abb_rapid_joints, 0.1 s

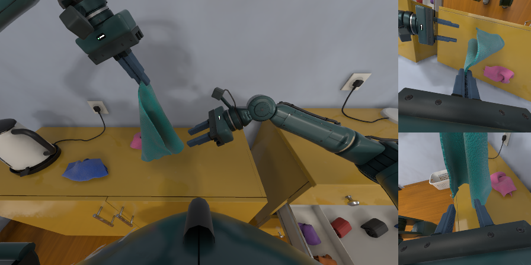R joints 66 41 -67 115 100 -49 -28, 406 22 504, 1 85 -53, 100 -1 1, 40. L joints 107 45 -72 98 112 -95 -119, 448 141 665, 13 -36 -92, 2 93 -36, 3. Torso joints 428. Base. Head 0 43. Camera 112 0 798, 73 0 -68, 0 -100 0
T_ROB_R: MoveAbsJ [66.2,41.4,-66.8,115.0,99.8,-49.4,-27.5], vmax, fine, tool0;
T_ROB_R: g_MoveTo 40.1;
T_ROB_L: MoveAbsJ [106.9,44.9,-71.8,98.2,111.9,-95.1,-118.9], vmax, fine, tool0;
T_ROB_L: g_MoveTo 2.7;
Set_torso [428.1];
Set_base [0.0,0.0,0.0];
Set_head [-0.1,43.1];

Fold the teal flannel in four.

T_ROB_L: MoveAbsJ [106.9,44.9,-71.8,98.2,111.9,-95.2,-119.0], vmax, fine, tool0;
T_ROB_L: g_MoveTo 0.3;
Set_base [0.1,0.1,0.0];
Set_head [0.0,43.1];
